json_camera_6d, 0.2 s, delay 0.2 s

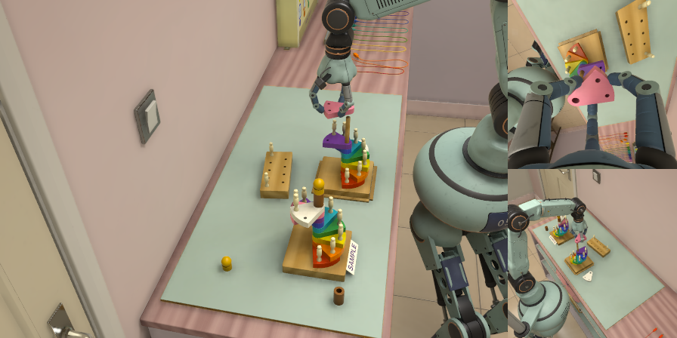R 208 -156 1345, 6 78 62, -46 -53 71, 47, tips 0 -25 146, 29 17 146, -31 18 146. Base. Camera 978, -7 -78 -62
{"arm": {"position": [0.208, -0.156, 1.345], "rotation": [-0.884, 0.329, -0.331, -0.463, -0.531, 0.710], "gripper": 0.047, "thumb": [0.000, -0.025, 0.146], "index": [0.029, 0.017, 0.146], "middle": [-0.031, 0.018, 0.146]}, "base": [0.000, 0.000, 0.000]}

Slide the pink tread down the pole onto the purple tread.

{"arm": {"position": [0.209, -0.144, 1.355], "rotation": [-0.884, 0.335, -0.326, -0.463, -0.532, 0.708], "gripper": 0.032, "thumb": [0.000, -0.001, 0.134], "index": [-0.002, -0.001, 0.130], "middle": [0.001, -0.002, 0.130]}, "base": [0.000, 0.000, 0.000]}
